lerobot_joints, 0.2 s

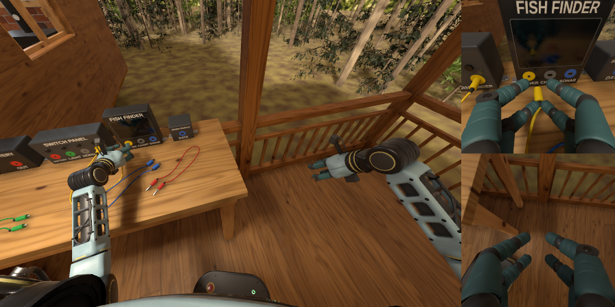R joints 9 55 -5 123 61 -83 94, 479 -278 119, 44 24 -86, 47 -88 0, 20, tips 19 -18 131, 19 18 131, -19 18 131, -19 -18 131. L joints -3 13 30 109 26 -46 77, 541 492 92, 89 24 -40, 26 -97 0, 22, tips 19 19 131, 19 -19 131, -19 -5 131, -19 12 132. Torso joints 707. Base. Camera 131 6 566, 67 5 -74, 8 -100 0
{"right_j1.pos": 9.5, "right_j2.pos": 55.1, "right_j3.pos": -4.7, "right_j4.pos": 123.1, "right_j5.pos": 60.9, "right_j6.pos": -82.8, "right_j7.pos": 93.5, "right_grip.pos": 18, "right_thumb_x.pos": 18.6, "right_thumb_y.pos": -18.0, "right_thumb_z.pos": 131.2, "right_index_x.pos": 18.6, "right_index_y.pos": 18.0, "right_index_z.pos": 131.2, "right_middle_x.pos": -18.6, "right_middle_y.pos": 18.0, "right_middle_z.pos": 131.2, "right_ring_x.pos": -18.6, "right_ring_y.pos": -18.0, "right_ring_z.pos": 130.9, "left_j1.pos": -3.0, "left_j2.pos": 13.1, "left_j3.pos": 29.9, "left_j4.pos": 108.7, "left_j5.pos": 26.3, "left_j6.pos": -46.2, "left_j7.pos": 77.3, "left_grip.pos": 20, "left_thumb_x.pos": 18.6, "left_thumb_y.pos": 19.1, "left_thumb_z.pos": 131.2, "left_index_x.pos": 18.6, "left_index_y.pos": -19.4, "left_index_z.pos": 131.0, "left_middle_x.pos": -18.6, "left_middle_y.pos": -5.3, "left_middle_z.pos": 130.8, "left_ring_x.pos": -18.6, "left_ring_y.pos": 11.6, "left_ring_z.pos": 132.1, "t1.pos": 707.3, "forward.pos": 0.0, "left.pos": 0.0, "turn_left.pos": 0.0}

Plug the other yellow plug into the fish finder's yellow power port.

{"right_j1.pos": 9.5, "right_j2.pos": 55.1, "right_j3.pos": -4.8, "right_j4.pos": 123.1, "right_j5.pos": 60.9, "right_j6.pos": -82.8, "right_j7.pos": 93.5, "right_grip.pos": 18, "right_thumb_x.pos": 18.6, "right_thumb_y.pos": -18.5, "right_thumb_z.pos": 131.7, "right_index_x.pos": 18.6, "right_index_y.pos": 17.6, "right_index_z.pos": 131.3, "right_middle_x.pos": -18.6, "right_middle_y.pos": 17.6, "right_middle_z.pos": 131.3, "right_ring_x.pos": -18.6, "right_ring_y.pos": -17.7, "right_ring_z.pos": 131.3, "left_j1.pos": -2.5, "left_j2.pos": 13.8, "left_j3.pos": 29.8, "left_j4.pos": 106.0, "left_j5.pos": 27.6, "left_j6.pos": -44.1, "left_j7.pos": 76.2, "left_grip.pos": 20, "left_thumb_x.pos": 18.6, "left_thumb_y.pos": 19.2, "left_thumb_z.pos": 131.2, "left_index_x.pos": 18.6, "left_index_y.pos": -19.2, "left_index_z.pos": 130.8, "left_middle_x.pos": -18.6, "left_middle_y.pos": 20.9, "left_middle_z.pos": 114.7, "left_ring_x.pos": -18.6, "left_ring_y.pos": -16.9, "left_ring_z.pos": 115.8, "t1.pos": 707.2, "forward.pos": 0.0, "left.pos": 0.2, "turn_left.pos": 0.0}
